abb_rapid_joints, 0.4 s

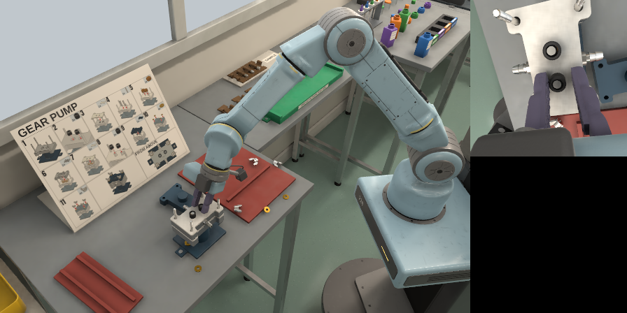R joints 15 37 18 102 11 28 -67, 639 32 111, 33 29 -90, 68 -74 1, 22. Torso joints 533. Base. Camera 641 688 884, -9 -73 -68, -99 12 0
MoveAbsJ [15.0,37.5,17.7,101.7,10.5,28.1,-67.3], vmax, fine, tool0;
g_MoveTo 21.7;
Set_torso [532.8];
Set_base [0.0,0.0,0.0];

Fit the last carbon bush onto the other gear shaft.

MoveAbsJ [14.6,35.6,17.2,101.0,9.5,31.1,-66.9], vmax, fine, tool0;
Set_base [-0.1,0.0,0.0];
